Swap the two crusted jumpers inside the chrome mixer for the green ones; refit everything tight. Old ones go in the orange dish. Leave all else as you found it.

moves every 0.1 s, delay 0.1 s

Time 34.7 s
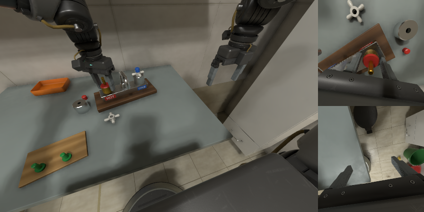C545 R563560343500600500595500531110e608482297 L444571346500600500406500535052e422490283 E482545

L500500499500559500500e501499500
L500500500500559500500e501499499
L500499500501559500500e500500499
L500499500501559500500e499501500
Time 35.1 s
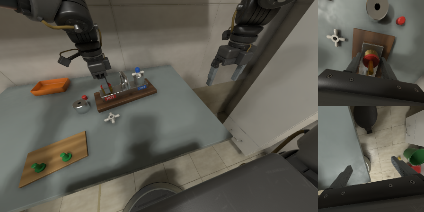C545 R563560343500600500595500531110e608482297 L444571346500600500473500596052e422489283 E482545

L500500499500559500500
L500500500500559501500
L500500500500556501500
L500499500500536500500
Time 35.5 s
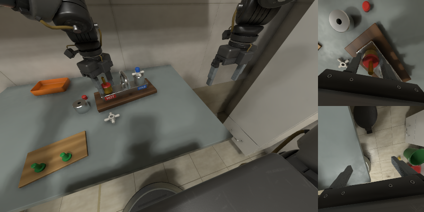C545 R563560343500600500595500531110e608482297 L444571346499600500544500590052e424488282 E482545

hold
hold
L500501500500500500476
hold
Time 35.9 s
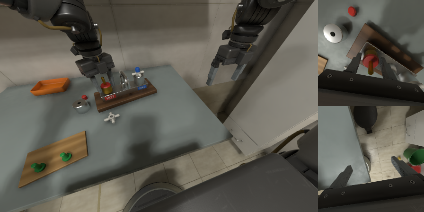C545 R563560343500600500595500531110e608482297 L444571346500600500562500578052e426486281 E482545

L500500499
hold
hold
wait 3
L500500500500477500500
